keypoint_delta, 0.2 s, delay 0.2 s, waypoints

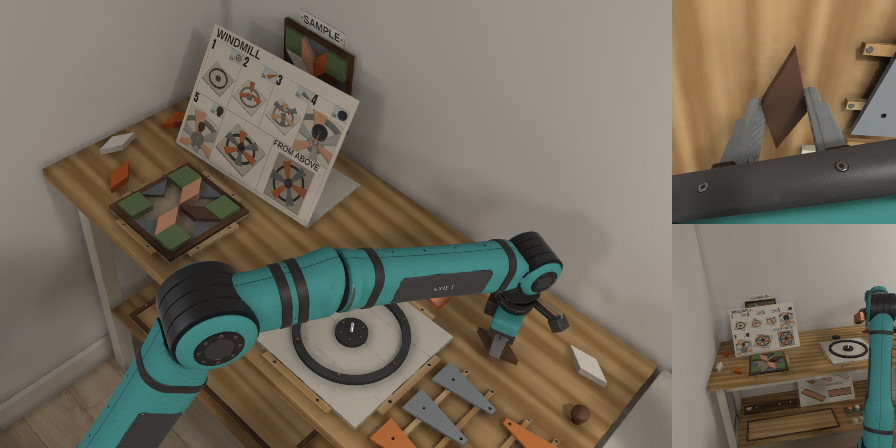R 381 1128 818, 0 100 0, -45 0 -89, 37. Camera 1176, 5 71 70, 100 -7 0

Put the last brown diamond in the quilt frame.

R500491499498500496503501507
